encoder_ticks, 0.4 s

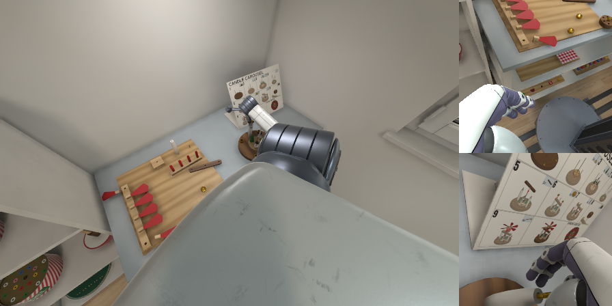R joints -15 39 31 92 8 -78 45, 326 -683 893, -18 -6 -98, 36 -93 -1, 33, tips 15 22 125, 23 71 126, 6 71 126, -10 40 62, -22 39 57. L joints -57 39 48 133 95 -92 -11, 151 333 1006, -57 -37 -74, -79 49 37, 96, tips 15 12 123, 21 -106 124, 4 -106 125, -13 -107 122, -28 -104 102. Torso joints 821. Base. Head -58 55. Camera 88 -61 1522, 30 -49 -82, -85 -53 0
1873,2493,2395,3097,2138,1159,2559,33,15,22,125,23,71,126,6,71,126,-10,40,62,-22,39,57,1400,2491,2593,3557,3123,1005,1922,96,15,12,123,21,-106,124,4,-106,125,-13,-107,122,-28,-104,102,821,0,0,2048,1388,2673

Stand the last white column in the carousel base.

1874,2529,2420,3168,2171,1066,2551,35,15,21,125,23,71,126,6,72,125,-10,40,65,-22,39,59,1400,2492,2593,3557,3124,1005,1924,96,15,12,123,21,-106,124,4,-106,125,-13,-107,122,-28,-104,102,820,0,0,2048,1389,2673
